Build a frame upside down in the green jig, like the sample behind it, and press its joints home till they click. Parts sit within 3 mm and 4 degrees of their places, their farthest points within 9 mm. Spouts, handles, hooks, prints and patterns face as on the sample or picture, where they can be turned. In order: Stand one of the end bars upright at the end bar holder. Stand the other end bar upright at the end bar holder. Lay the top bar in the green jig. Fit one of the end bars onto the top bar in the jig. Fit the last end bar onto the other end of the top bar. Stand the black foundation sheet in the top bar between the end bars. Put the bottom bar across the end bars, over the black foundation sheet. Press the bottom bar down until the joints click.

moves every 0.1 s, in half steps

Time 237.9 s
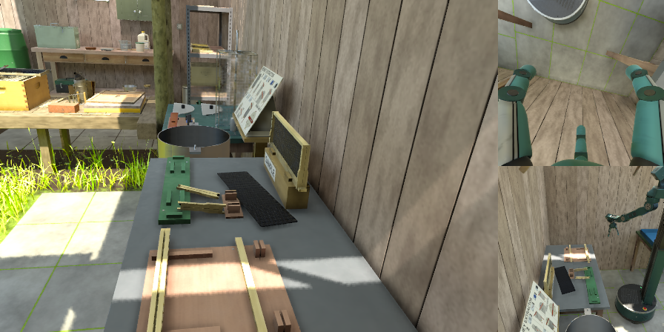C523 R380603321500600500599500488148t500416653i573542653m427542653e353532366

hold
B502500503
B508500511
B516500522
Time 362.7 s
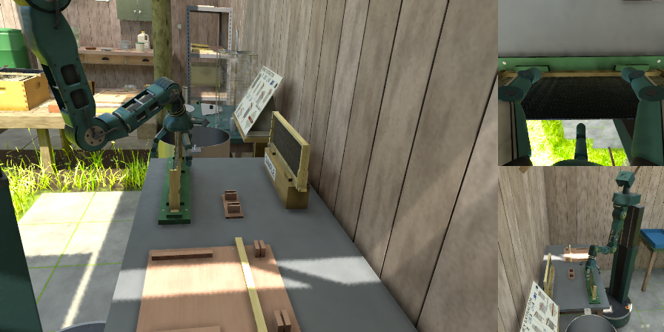C523 R446611532495600499463497407133t500427653i565537653m434538653e399575472

R502432496t500508499i491495499m509495499
R510426481t500505500i491495500m509495500
R519432464500498500500t500504500i491495500m510494500
R530450442t500504500i490494500m511494500
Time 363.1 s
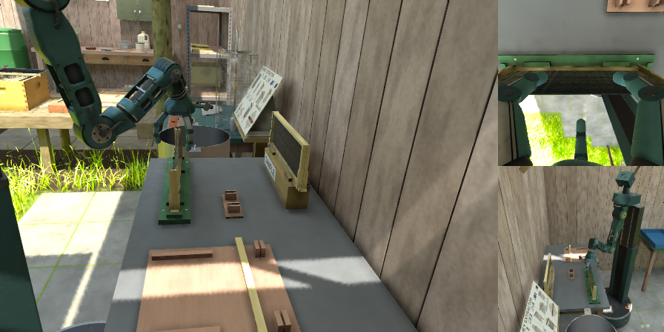C523 R449596527496600499464498407111t500434653i554531653m446531653e403574474

R542470422t500506500i490494500m510494500
R547484409t500507500i490494500m510494500
R549490403499500498500t500508500i490494500m510494500
R550492400t500508500i490494500m510494500
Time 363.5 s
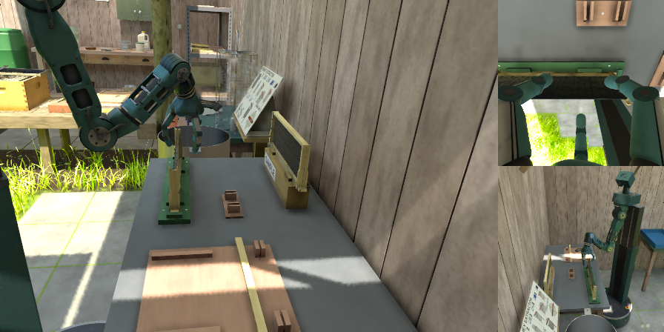C523 R459592507496600499464498407087t500443652i542524653m458524653e406574470

R551492401500500497500t500509500i490494500m510494500
R549492403502500496500t500509500i491495500m509495500
R549492403502502496500t500510500i495497500m505497500
R550492400502504493500t500512500i496498500m504498500
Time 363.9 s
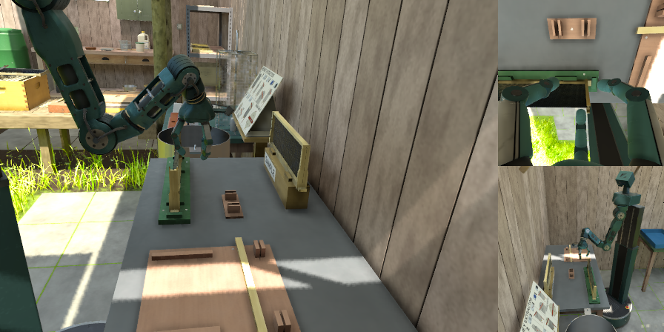C523 R470590485499600501463501407065t500454653i533519653m467519653e411573464

R550492400502504490500t500505500m501499500
R549492403502504490500t500507499i488493497m512493497
R549492403501506492500t500502500i499500500m501499500
R549494403499506493500t500504499i496498499m504498499
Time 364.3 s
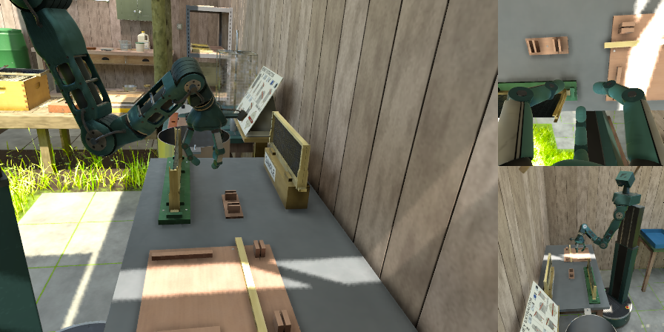C523 R481589464506600504460506409051t500461652i527516652m473516652e417571456

R549492403498504494500t500502500i505503501m495503501
R549492403498502494500
R551492401496502495500
R549492403
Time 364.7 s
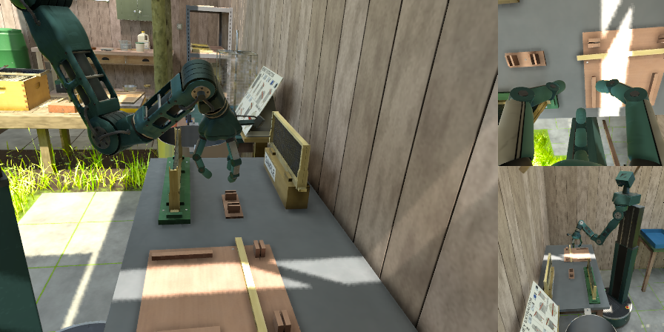C523 R490587445509600503459506409055t500463652i531518652m469518652e426567447

R549492403496502498500
R551492401494500499500
R549490403
R549490403495496504500
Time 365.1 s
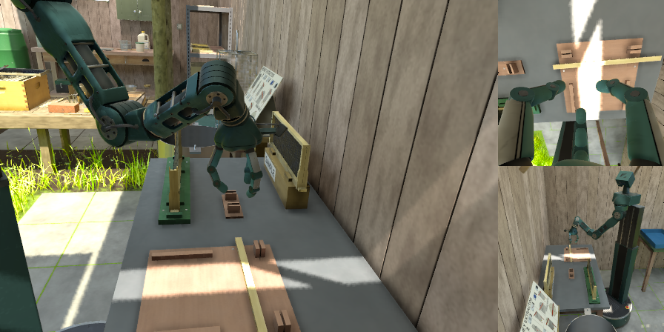C523 R502585421509600500459504409056t500463652i531518652m469518652e436557435

R551492404495494507500
R547492412498494507500
R539494424501494507500
R526496447501492507500
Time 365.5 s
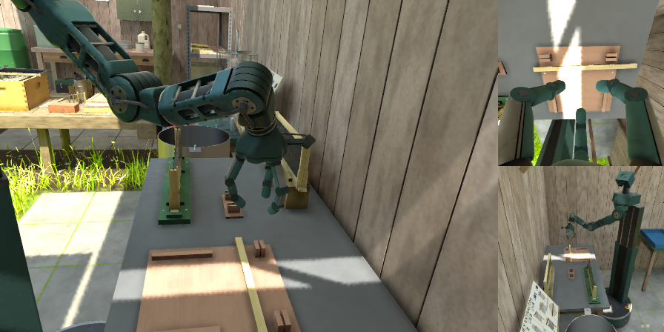C523 R512584403503600500463501407056t500463652i531518652m469518652e448539423

R516498469501494507500
R507500486
R502500499500498500500
R498500501
